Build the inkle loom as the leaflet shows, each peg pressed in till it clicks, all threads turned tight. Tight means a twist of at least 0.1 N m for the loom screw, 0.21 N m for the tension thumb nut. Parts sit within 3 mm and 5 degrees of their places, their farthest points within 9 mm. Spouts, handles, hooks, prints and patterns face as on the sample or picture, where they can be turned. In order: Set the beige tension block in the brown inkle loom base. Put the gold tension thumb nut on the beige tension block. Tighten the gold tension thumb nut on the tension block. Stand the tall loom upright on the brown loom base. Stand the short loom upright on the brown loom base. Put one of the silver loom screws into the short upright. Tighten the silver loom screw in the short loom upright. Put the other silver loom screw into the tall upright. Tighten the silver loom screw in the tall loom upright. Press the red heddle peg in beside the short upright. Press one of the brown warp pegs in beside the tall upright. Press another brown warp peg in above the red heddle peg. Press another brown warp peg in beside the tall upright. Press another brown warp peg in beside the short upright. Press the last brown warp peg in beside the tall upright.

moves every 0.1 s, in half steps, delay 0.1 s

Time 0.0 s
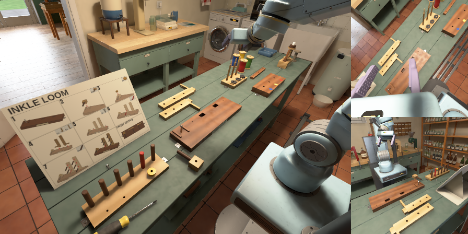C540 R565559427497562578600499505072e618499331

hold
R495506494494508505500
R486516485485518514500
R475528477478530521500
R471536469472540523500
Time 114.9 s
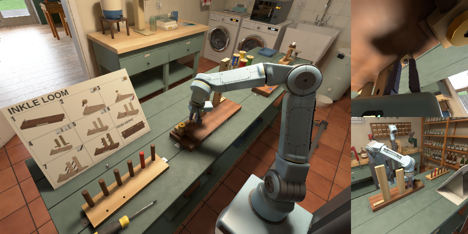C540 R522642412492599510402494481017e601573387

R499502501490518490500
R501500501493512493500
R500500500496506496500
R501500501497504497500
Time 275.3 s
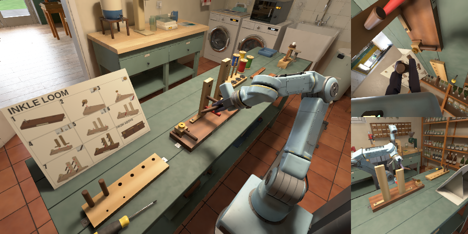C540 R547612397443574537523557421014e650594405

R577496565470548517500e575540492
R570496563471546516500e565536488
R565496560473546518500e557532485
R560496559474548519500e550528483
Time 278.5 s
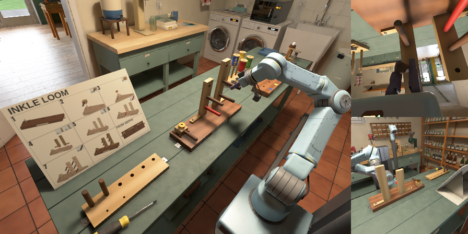C540 R569611436453576546430500428014e666605405

R490500510
R488502511
R488502511
R490502510
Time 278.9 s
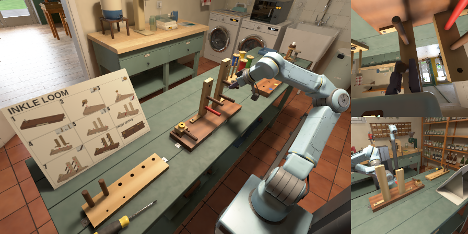C540 R568611437453576546430500428014e665605405

hold
hold
R496502504
R500500500
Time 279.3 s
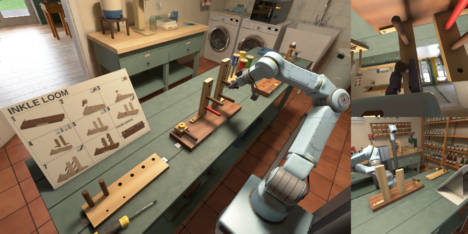C540 R568611437454576546430500429014e665604405

R503500497
hold
hold
R501500499499498501514
R503496497
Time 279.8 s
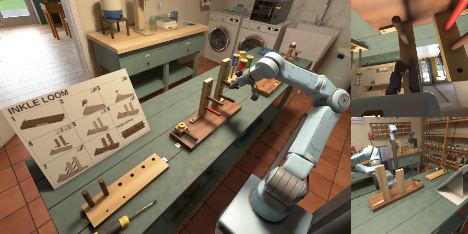C540 R568611437453576546430500428014e666605405

R509482489500500500500
R516466476501498499500
R512462464507484493500
R501466455513470488500
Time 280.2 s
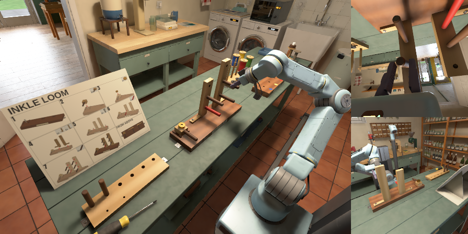C540 R571606434452576545432501426028e667602401

R486478453516460485500
R479488454519452482500e487498509
R470496454522448482500e481500518
R466498452523448484500e477498516
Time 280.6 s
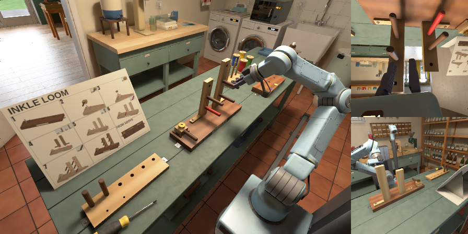C540 R567602424448576539460519411028e665601402

R458498449525448485500e473494518
R454502445525448485500e465492519
R448504442526448487500e460490521
R445506439527450488500e454490521
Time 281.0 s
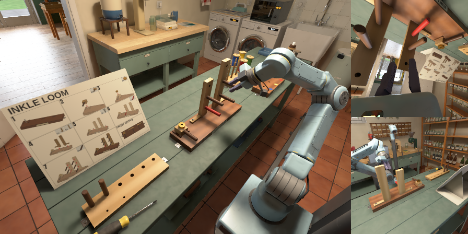C540 R558602412443576532499539408028e658599406

R441508437526450490500
R438510434527450491500
R434512433529448492500
R433514431529450492500
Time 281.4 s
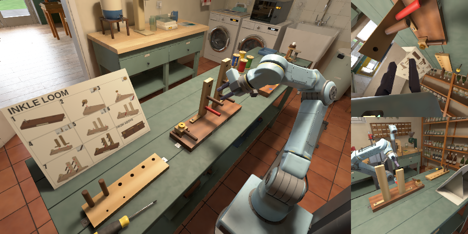C540 R545603398438574526535556425028e646596410

R429514433530450494500e426482515
R427514431531452495500e422482510
R426516430531452495500e419480504
R426518430533452497500
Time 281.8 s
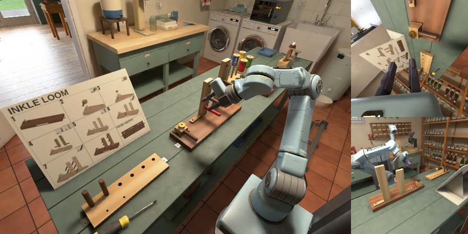C540 R529607383433572519561567458028e629591411

R423518430534450498500
R424518431533452500500
R424520431533454500500e417484485
R423520432534454501500e414486482
